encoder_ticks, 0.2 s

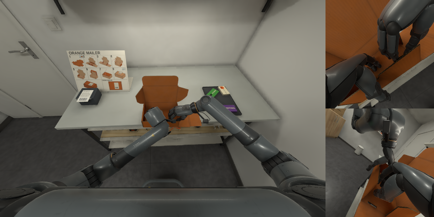R joints 19 43 -31 104 97 -62 -63, 482 -70 867, 1 38 -93, 0 93 38, 15, tips 17 31 124, 25 63 125, 6 62 125, -14 63 121. L joints 13 16 -49 109 -6 -86 55, 476 22 843, -10 1 -100, -100 -1 10, 77, tips 16 0 124, 28 -93 124, 6 -94 125, -17 -93 121. Torso joints 696. Base. Head 0 52. Camera 121 0 1444, 62 0 -79, 0 -100 0
2265,2534,1701,3227,3151,1343,1329,15,17,31,124,25,63,125,6,62,125,-14,63,121,2197,2235,1486,3286,1985,1066,2675,77,16,0,124,28,-93,124,6,-94,125,-17,-93,121,696,0,0,2048,2047,2640

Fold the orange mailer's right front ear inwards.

2269,2546,1744,3220,3183,1337,1338,18,17,29,124,25,66,125,6,64,125,-14,65,121,2201,2231,1494,3265,2014,1069,2664,84,16,0,124,28,-93,124,6,-107,125,-16,-93,121,695,0,0,2048,2047,2639
